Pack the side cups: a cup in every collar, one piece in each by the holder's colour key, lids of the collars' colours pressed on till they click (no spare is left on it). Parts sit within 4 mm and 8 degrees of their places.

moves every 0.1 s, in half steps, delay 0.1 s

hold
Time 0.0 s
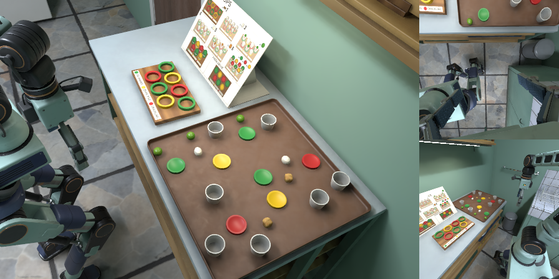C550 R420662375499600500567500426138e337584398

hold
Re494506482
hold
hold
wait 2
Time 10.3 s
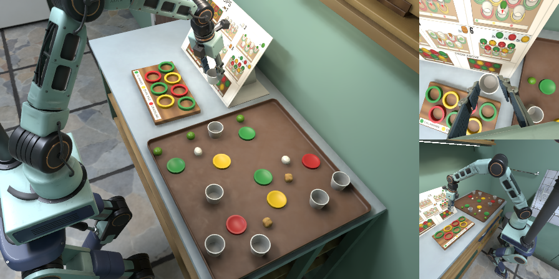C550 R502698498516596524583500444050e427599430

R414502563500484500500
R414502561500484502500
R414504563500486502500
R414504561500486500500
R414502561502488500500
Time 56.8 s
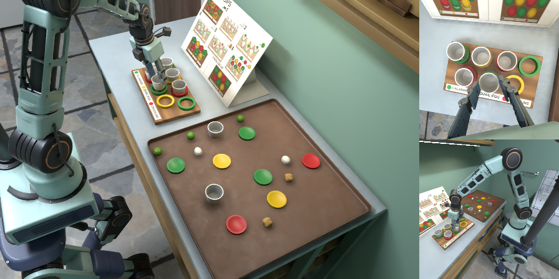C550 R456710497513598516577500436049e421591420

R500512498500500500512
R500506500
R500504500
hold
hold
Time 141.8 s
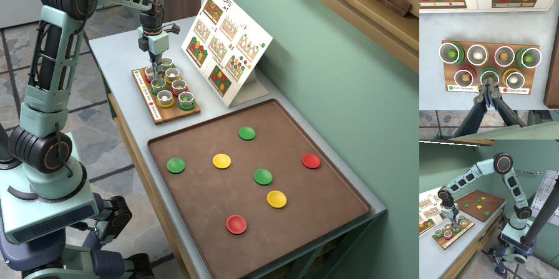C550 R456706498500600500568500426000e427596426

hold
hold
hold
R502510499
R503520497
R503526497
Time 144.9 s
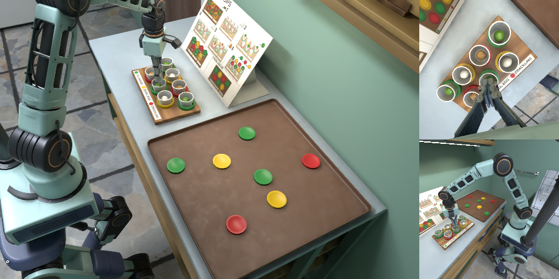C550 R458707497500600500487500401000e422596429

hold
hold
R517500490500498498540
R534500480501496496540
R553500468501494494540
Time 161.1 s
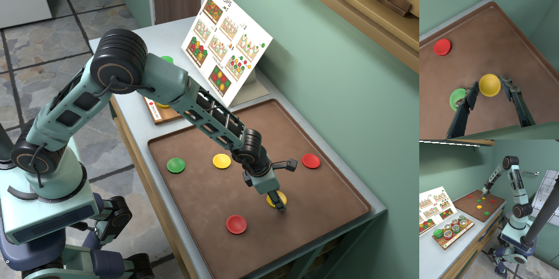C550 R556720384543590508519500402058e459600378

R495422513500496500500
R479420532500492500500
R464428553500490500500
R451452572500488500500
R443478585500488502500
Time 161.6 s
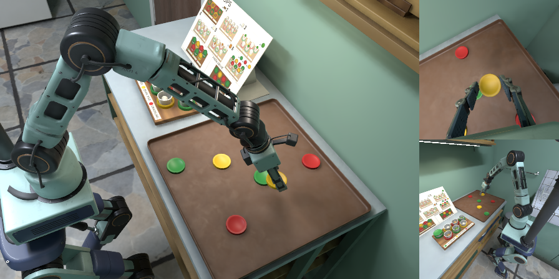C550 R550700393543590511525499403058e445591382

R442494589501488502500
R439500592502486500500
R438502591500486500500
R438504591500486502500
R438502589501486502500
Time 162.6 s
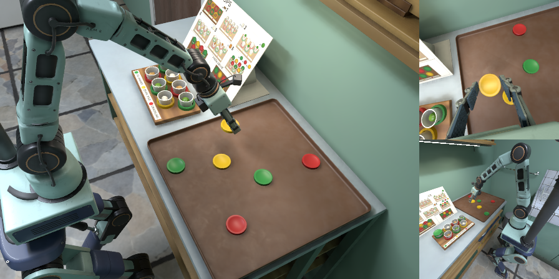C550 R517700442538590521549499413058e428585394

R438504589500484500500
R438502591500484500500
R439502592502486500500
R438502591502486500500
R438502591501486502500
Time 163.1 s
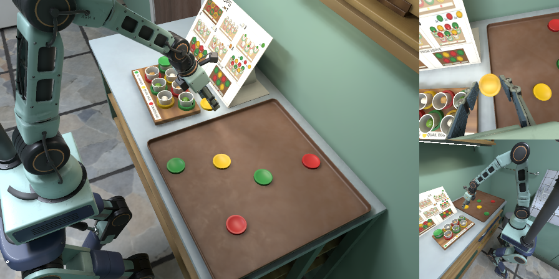C550 R500701466535590526561499420058e424585401

R436504591500486502500
R438504589500486500500
R438504589502486500500
R438502591502488500500
R439502588500490500500
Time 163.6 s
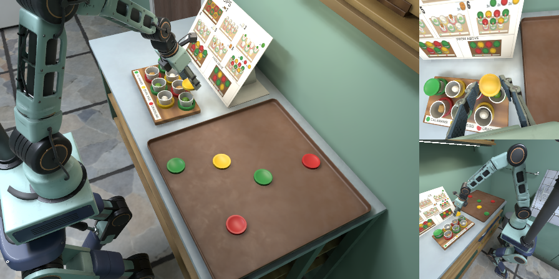C550 R483701491531590530570500429058e423587411

R442502582500490500500
R449502572502492500500
R461502556
R471502542
R483502525
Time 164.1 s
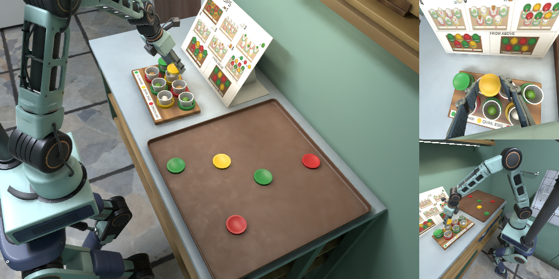C550 R470702510529590532574500433058e420591421

R493500513
R497500503
hold
hold
hold
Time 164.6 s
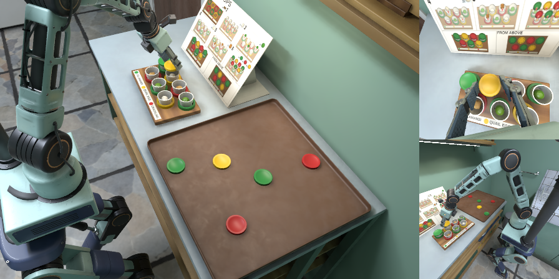C550 R468702513529590533574500433058e420591422

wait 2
R500514498
R500530498
R500532498
R498524500
R498520500
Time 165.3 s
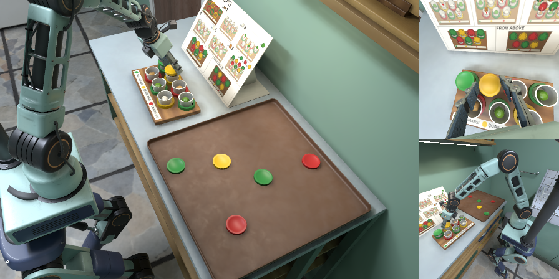C550 R468708512529590533574500433058e420593424

R500520500
R500518498
R500516498
R500522500
R500528498
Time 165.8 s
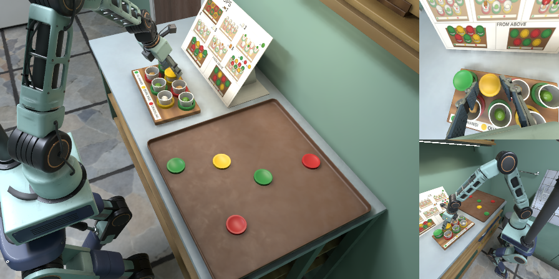C550 R468710512530589534574500433058e420594426

R500530498
R500526500
R500512500
R500494498
R500478498
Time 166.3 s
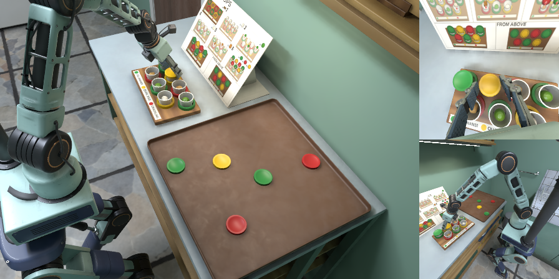C550 R468710512530590533574500433058e420594426

R500466500
R500474500
hold
hold
hold
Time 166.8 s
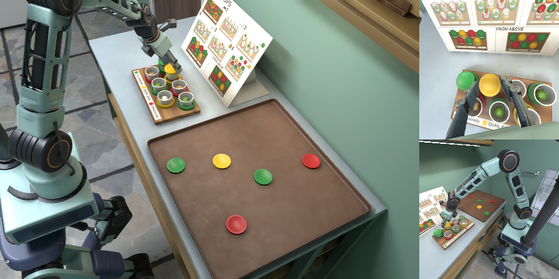C550 R468705512529590533574500433058e420592423

hold
R500512502
R497522503
R498522501
R500516500500500500510
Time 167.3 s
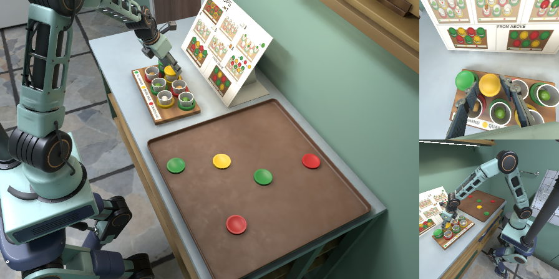C550 R468709513529590533574500433058e420593425

R502510499500500500509
hold
R500502500
hold
hold
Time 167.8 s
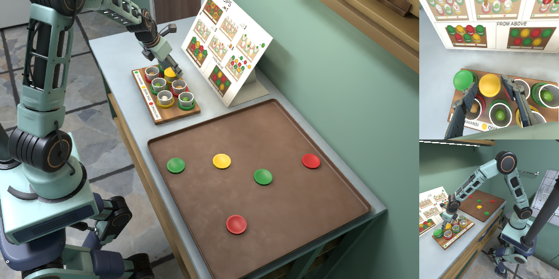C550 R468710513529590533574500433067e421594426

hold
R500478498
R503458495500500500510
R521450474
R539458452
R555472431
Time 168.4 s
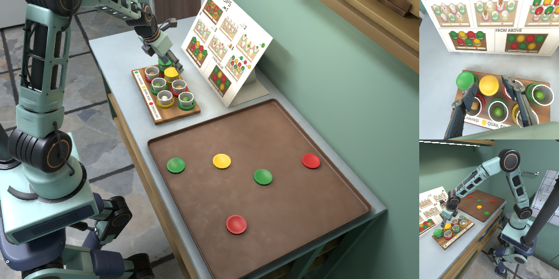C550 R471702509529590533574500433077e421590418

R564488419
R567500414
R570504412
R567504414
R570504412
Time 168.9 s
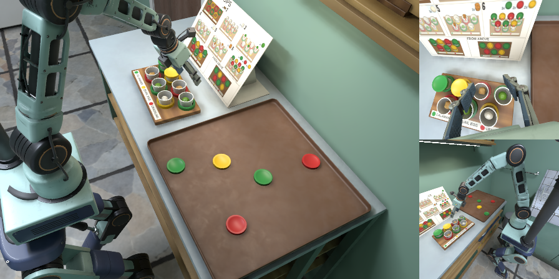C550 R488700487529590533575500433077e426586405

R567504414
R568506412
R568504412
R568504410498500500500
R562504411
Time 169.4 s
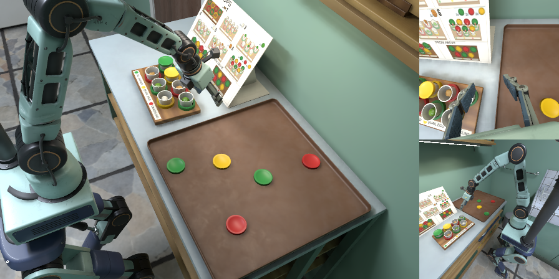C550 R507701462529590533575501434077e433586394

R557506407
R548506399
R539506396500498500500
R525504395
R517504391498498500500
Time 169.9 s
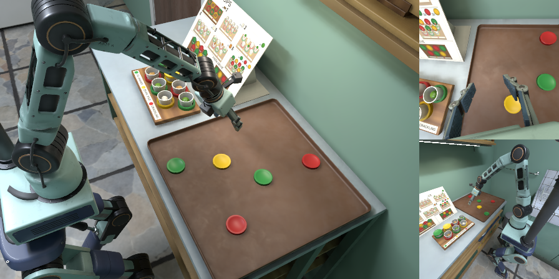C550 R520702436528590533576500434077e437587382

R510504389
R507506390
R508506388500498500500
R507506390
R507506390
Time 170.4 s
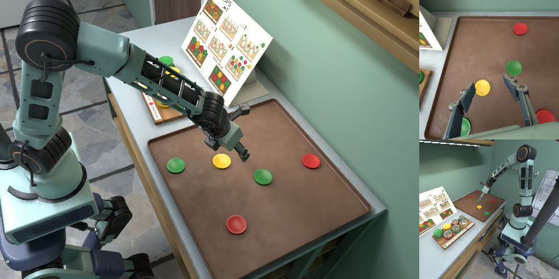C550 R523703406528590534577500436077e435587370

R507504390498498500500
R507504390
R507506392
R507504401
R504504412500498502500
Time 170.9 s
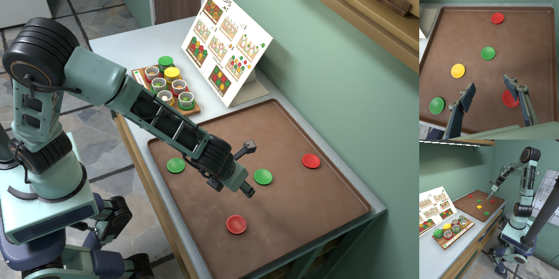C550 R525705376528590534578500437077e436589359

R504504429
R503504447
R502502469
R502502486
R501500494
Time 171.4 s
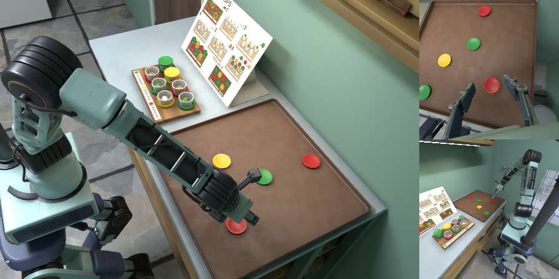C550 R525705362527590535578500438077e437592354

hold
hold
hold
R501516504
R500534506
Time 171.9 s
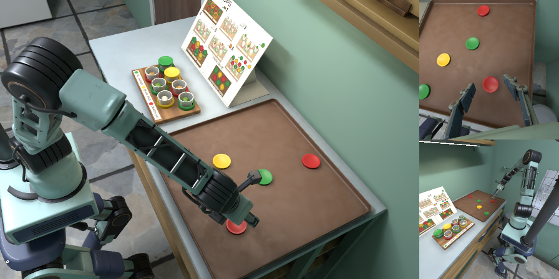C550 R525706361527590534578500437077e438592353

R499552506
R497562503
R498556501
R500542500498500500500
R500526500
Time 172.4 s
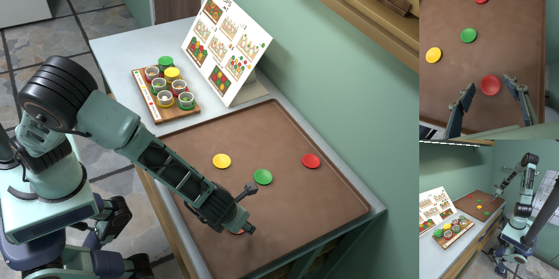C550 R525720362527590534578500438077e444597348

R498514500500500500471
R498506500500502500500
R500504500
hold
hold
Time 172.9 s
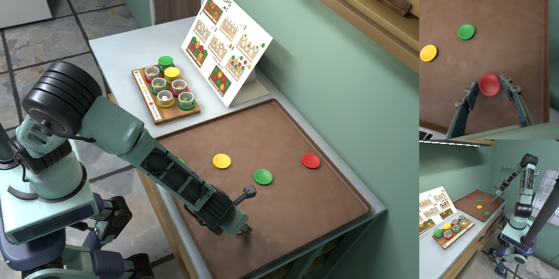C550 R525723362528590534578500437058e445598348

hold
hold
R500480500
R500456500
R499434504500498500500
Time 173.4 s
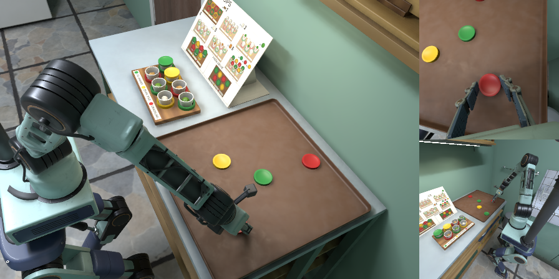C550 R525718362528590534578500437058e443596350

R498422514
R495422538500496500500
R490428564500494500500
R487452585502494500500
R483478599502494500500
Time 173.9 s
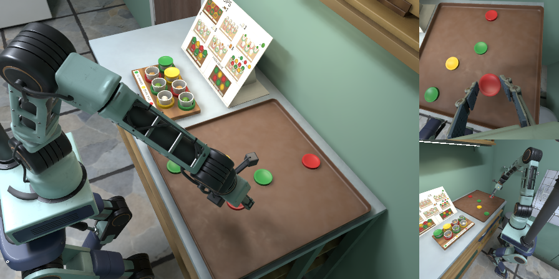C550 R523699375526590534580499440058e433587361

R482494605502494500500
R481500607500494500500
R482502605500494500500
R482502603502494500500
R482502605502492500500
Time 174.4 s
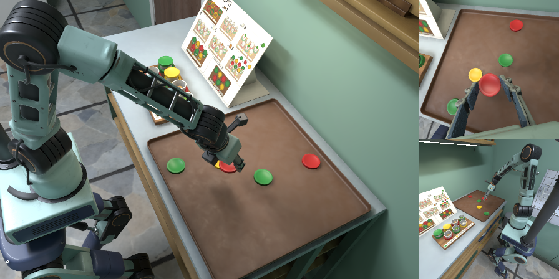C550 R518699404524590536583500444058e430585371

R480502604500492500500
R481502607500494500500
R481502607502494499500
R480502604502492499500
R474502603502494500500
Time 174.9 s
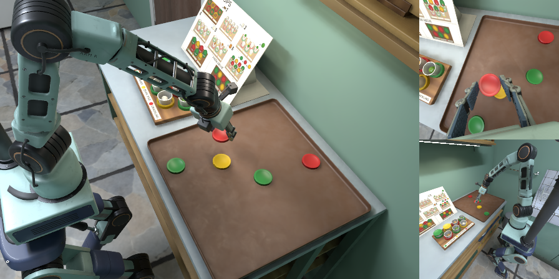C550 R512700432522590538587500450058e432585379

R468502601500494500500
R458502599500494500500
R449502594502494500500
R442502589
R435502585
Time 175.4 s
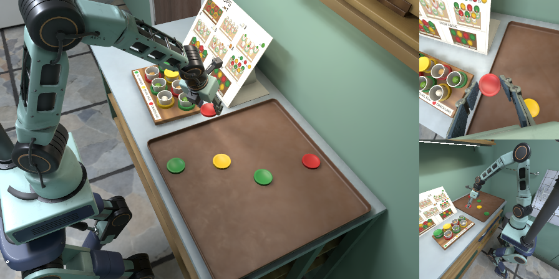C550 R500701458520590538589500454058e432585388

R428500581500498500500
R426500578
R427502576
R428502579502500500500
R426502580
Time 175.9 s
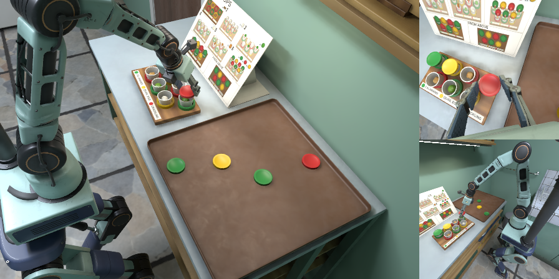C550 R481701480520590538589500454058e426585397

R426502580502498500500
R426504578
R426502578
R425502576
R432502572
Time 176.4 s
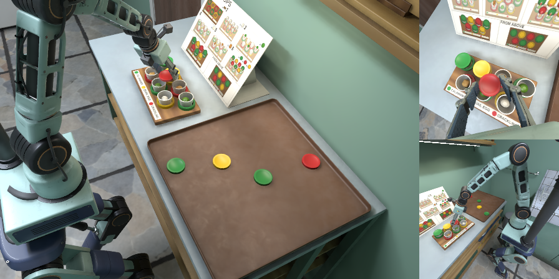C550 R461702501520590539589500455058e421586409

R441502561
R452502550
R464502536
R480502522
R491500510
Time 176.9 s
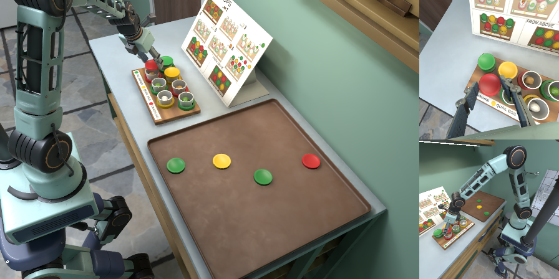C550 R450702513520590539589500454058e418589417

hold
R498500501
hold
hold
hold
R498516500
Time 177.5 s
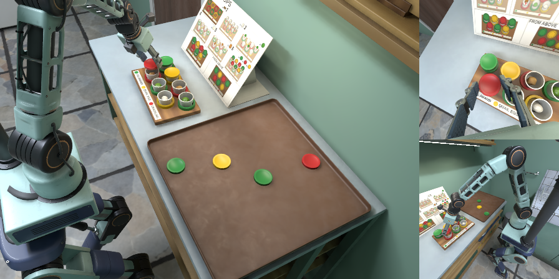C550 R449702514520590539589500455058e418589417

R499530498
R499532498
R500524500
R500520500
R500518500
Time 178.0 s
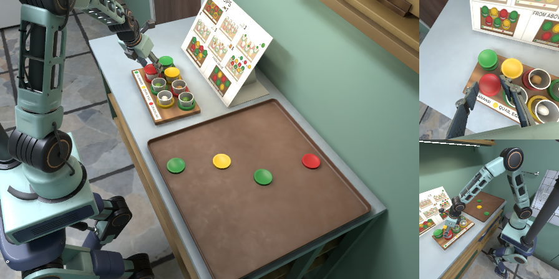C550 R449709514520590539589500455058e418591421

R498520500
R500520500
R500526498498500501500
R500532498
R500532500
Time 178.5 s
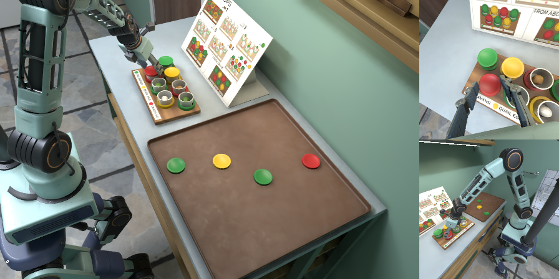C550 R449711514520589541589500455058e418591422

R500530500
R500514500
R500498500
R500482500
R502468500
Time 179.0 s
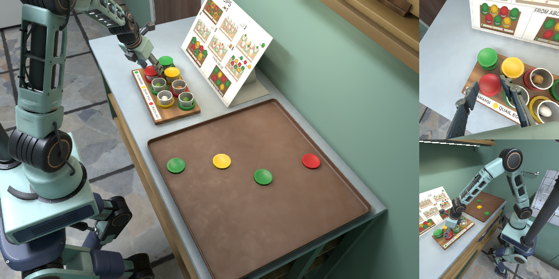C550 R449709514520590539589500455058e418591421

R500474500
R500492500
hold
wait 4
R502500499
hold
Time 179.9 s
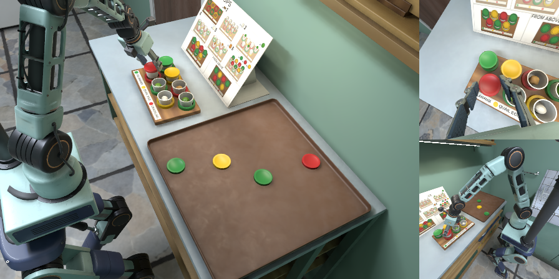C550 R449706514520590539589500455058e418590419

R500500500
hold
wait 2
R500512502e507506504
R500522502
R500522502
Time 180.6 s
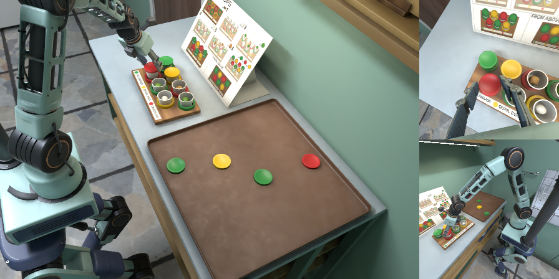C550 R449708514520590539589500455058e419591420

R500514500500500500510
R500508500500500500509
R500506500
hold
hold
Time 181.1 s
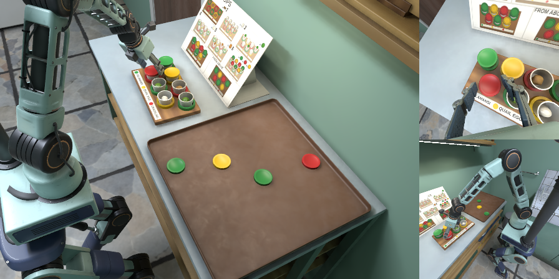C550 R449711514520590539589500455067e419592422

hold
R500478498
R505458497500500500510
R527448484500502500500
R552456468500506500500
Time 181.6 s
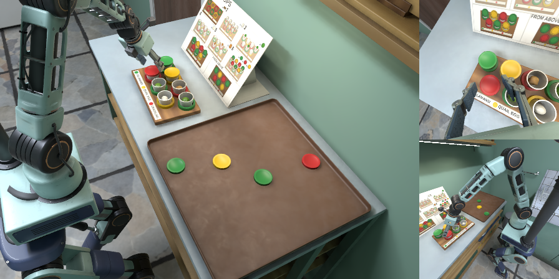C550 R451704512520590539589500454077e419589417

R574470453500510500500
R587488444500514500500
R591500441500516500500
R594502439500516500500
R592502439500518500500
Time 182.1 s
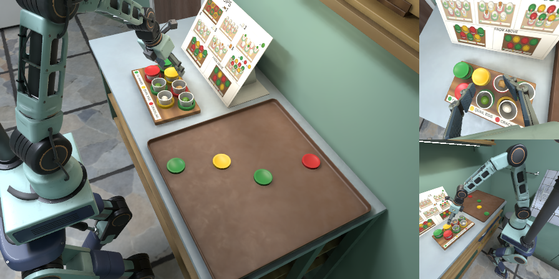C550 R474700498525590536582500443077e424587408

R592504439500518500500
R592506439499520498500
R592506439499520498500
R594504439500520500500
R594504437500520500500
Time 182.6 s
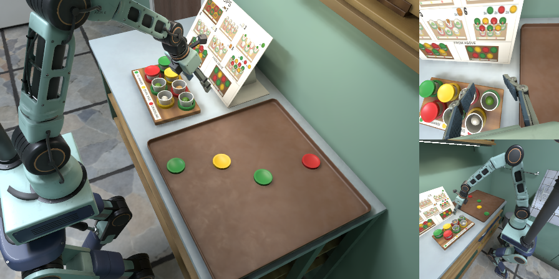C550 R499701481531590531571500430077e431588405

R594506437498520500500
R591504441499520498500
R592504439500522498500
R592504439500522498500
R592504439500520500500
